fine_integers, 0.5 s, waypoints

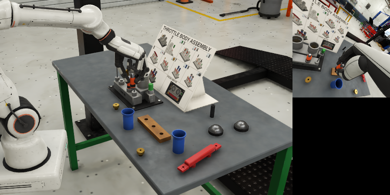R 467 185 184, 5 0 -100, 100 6 5, 12, tips 21 49 176, 34 82 178, 9 82 177, -15 61 79, -31 60 72. Base. Camera 401 -1045 764, 9 87 -48, 99 -10 0
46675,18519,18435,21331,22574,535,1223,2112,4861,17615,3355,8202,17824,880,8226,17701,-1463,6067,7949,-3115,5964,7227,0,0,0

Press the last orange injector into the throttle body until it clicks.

42650,36854,18943,26795,15732,464,52,2231,5953,17319,3295,7504,17601,855,7856,17549,-1499,6118,7914,-3027,5920,7215,12,11,1
